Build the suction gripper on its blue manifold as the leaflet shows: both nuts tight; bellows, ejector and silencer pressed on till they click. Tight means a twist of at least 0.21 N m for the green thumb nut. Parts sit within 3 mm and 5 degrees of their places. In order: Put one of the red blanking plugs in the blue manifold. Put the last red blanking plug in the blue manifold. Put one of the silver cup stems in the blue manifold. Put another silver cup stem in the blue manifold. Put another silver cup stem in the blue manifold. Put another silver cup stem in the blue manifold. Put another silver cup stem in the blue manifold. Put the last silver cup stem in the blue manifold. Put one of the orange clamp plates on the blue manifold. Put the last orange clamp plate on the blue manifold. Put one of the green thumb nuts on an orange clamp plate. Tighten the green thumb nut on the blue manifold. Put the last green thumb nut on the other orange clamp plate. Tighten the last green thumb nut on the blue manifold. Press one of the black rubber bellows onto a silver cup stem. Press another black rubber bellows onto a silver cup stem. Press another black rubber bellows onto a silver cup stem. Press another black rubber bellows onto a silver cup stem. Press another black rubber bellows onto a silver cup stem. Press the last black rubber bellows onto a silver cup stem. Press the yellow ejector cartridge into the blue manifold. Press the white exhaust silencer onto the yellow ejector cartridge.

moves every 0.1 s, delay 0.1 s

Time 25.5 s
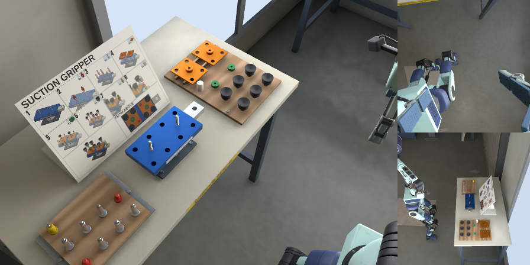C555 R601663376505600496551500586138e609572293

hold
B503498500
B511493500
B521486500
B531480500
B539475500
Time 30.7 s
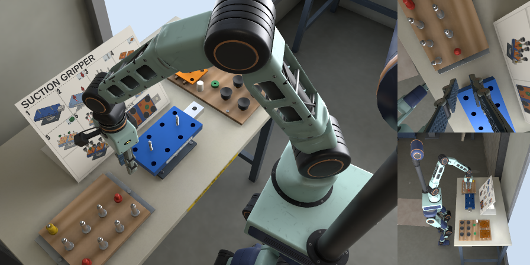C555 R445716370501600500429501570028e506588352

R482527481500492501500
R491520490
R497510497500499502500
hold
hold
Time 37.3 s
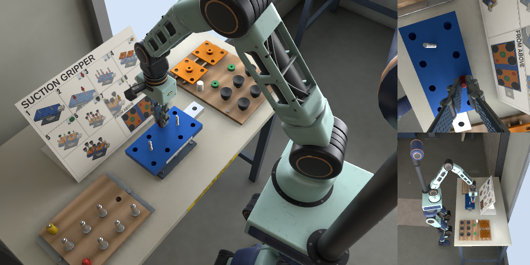C555 R467722418500600500422500563011e511588376

hold
hold
hold
hold
R500498500
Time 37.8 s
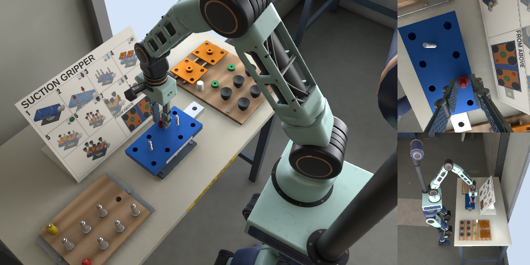C555 R467722418500600500422500563027e511588376

R500490500
R499479499
R497466494
R495458487
R489461475e517486477
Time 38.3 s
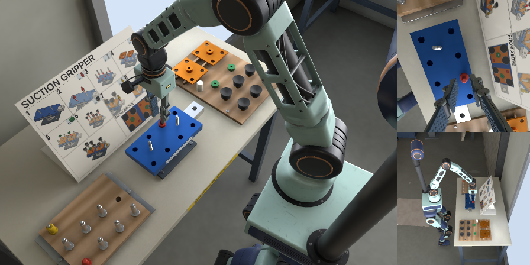C555 R466708416499600500422499563027e518582371

R485471465
R480481457
R480490455
R479497453
R479501452
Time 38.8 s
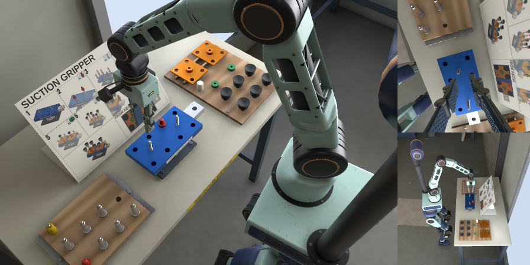C555 R456699393500600500422500563027e522579360

R479505453
R479508452
R479510453
R479511453e485508482
R479512455e483510481
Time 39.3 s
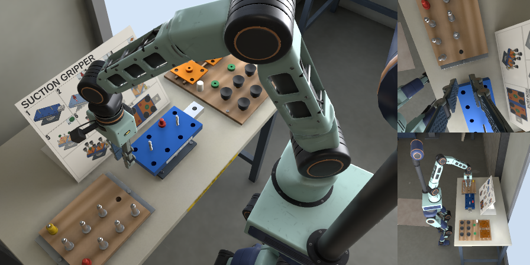C555 R445703367500600500422500563027e516582352

R479514455
R480516455
R480517455
R480518455
R480520456
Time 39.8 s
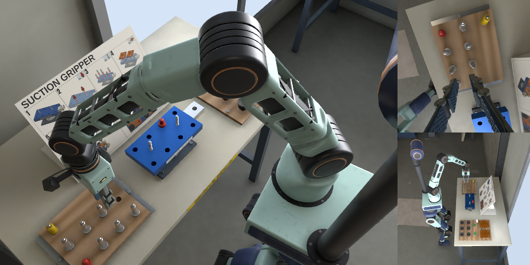C555 R434712342500600500422500563027e505590341

R481521457
R481522458
R482525459e481525477
R484527464e483526478
R488523475
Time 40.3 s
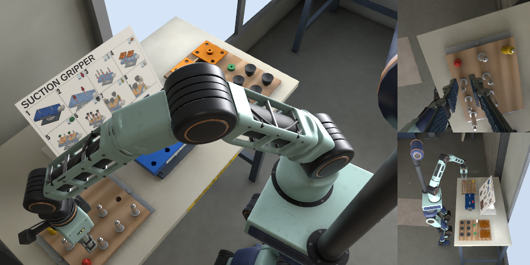C555 R424726319501600500422500563027e495603330

R493517487
R498509496
R500503499
R500500500
hold
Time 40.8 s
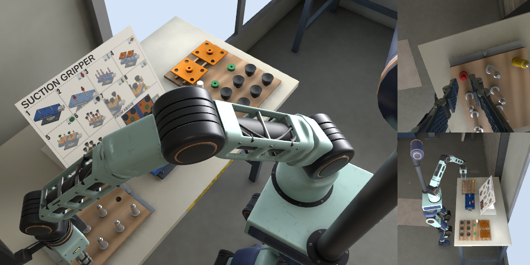C555 R423730316500600500422500563027e493607327

R500502500
R500510500
R500518500
R500519500
R500515500
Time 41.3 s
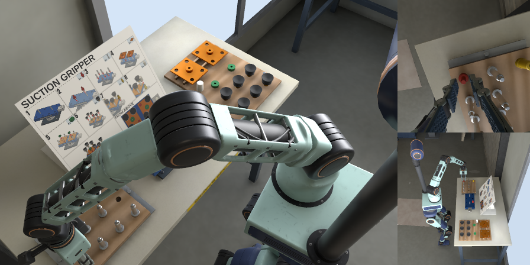C555 R423736316500600500422500563027e491609327

R500508500
hold
hold
R500500500500500500472
hold
hold
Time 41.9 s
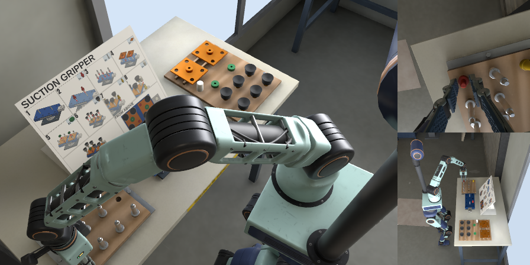C555 R423739315500600500422500563027e490611327

hold
hold
hold
R500499500
R501492500
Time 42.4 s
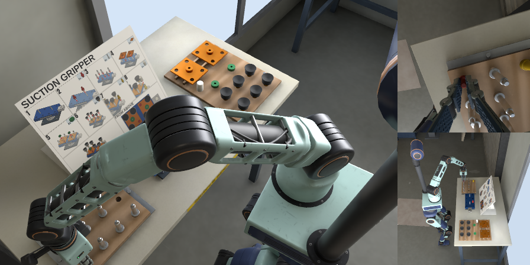C555 R423739315500600500422500563011e490611327

R501483500
R501469502
R504459506
R511457516
R517460527
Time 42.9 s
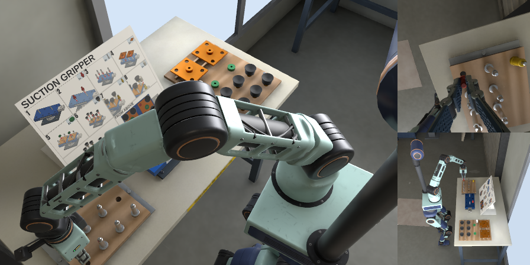C555 R424726317499600500422500563011e495604329

R523468535e525472517
R526476540e525475517
R528483543e523477519
R529487545
R529491545
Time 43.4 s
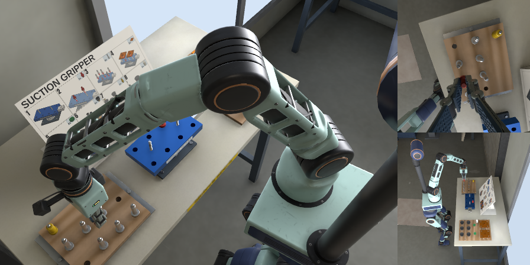C555 R437709338499600499422500563011e511586342

R529494545
R530496546
R530499546
R529501546
R529503546
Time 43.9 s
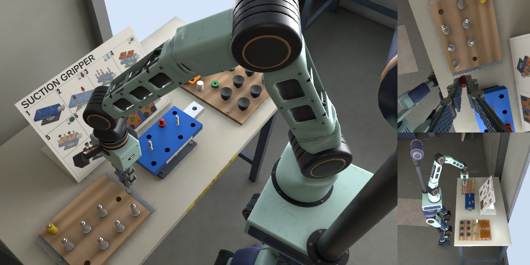C555 R453707364499600499422500563011e521579352

R529506545
R529508544
R528512543e502500512
R525515540
R518517528
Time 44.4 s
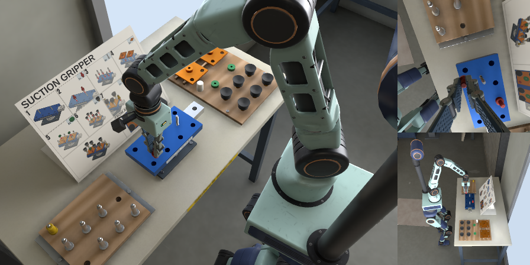C555 R467710386500600499422500563011e524578359

R510516517
R505510506
R501503501
hold
hold
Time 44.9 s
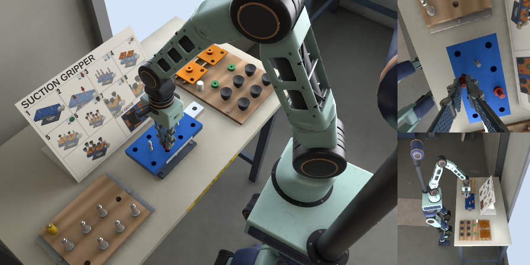C555 R473717395500600500422500563011e521580363

hold
R500502500
R499504500
R499505500
R499505500
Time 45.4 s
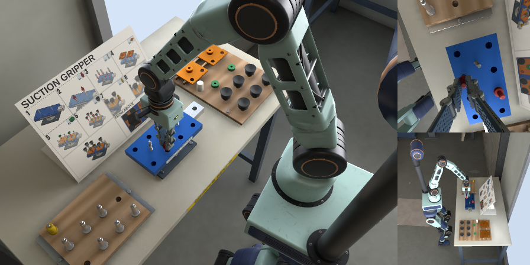C555 R472718395500600500422500563011e520580363

R500505500
R500506500
R500507500
R500506500
R500505500
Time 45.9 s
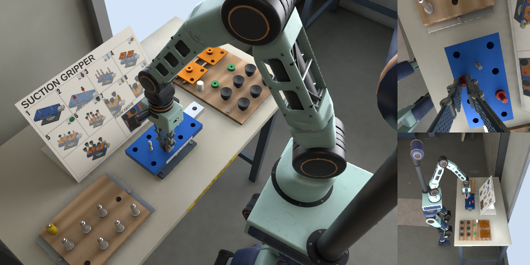C555 R472721395500600500422500563011e518582364

R500504500
R500502500
R500501500
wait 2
R500501500500499500516
hold
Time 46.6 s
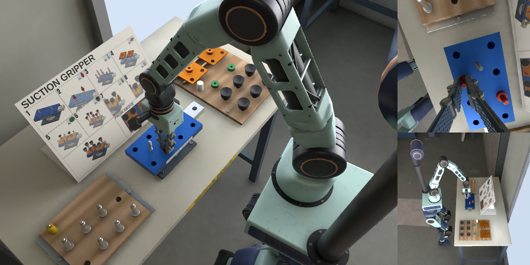C555 R472722395500600500422500563012e517582365

hold
hold
R500494500
R500484500
R499470497
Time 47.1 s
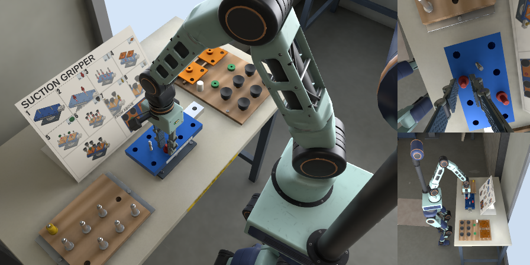C555 R472720395500600500422500562027e520581364

R496459492
R490462480
R482476465
R477493455
R475505452
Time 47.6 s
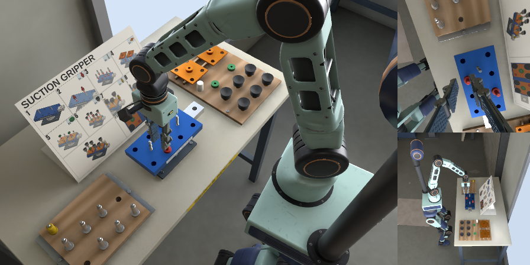C555 R468704386499600500422500562027e529576359

R477513453e481508483
R477518453
R478523456
R479527460
R485528470
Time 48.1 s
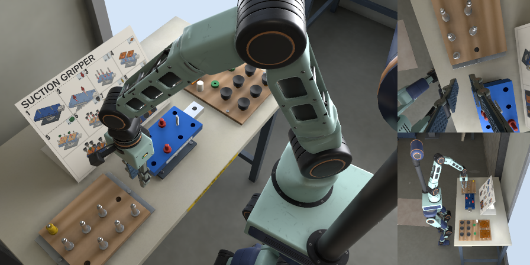C555 R456712360500600500422500562027e519581350

R491525482
R495516493
R499507498
hold
hold
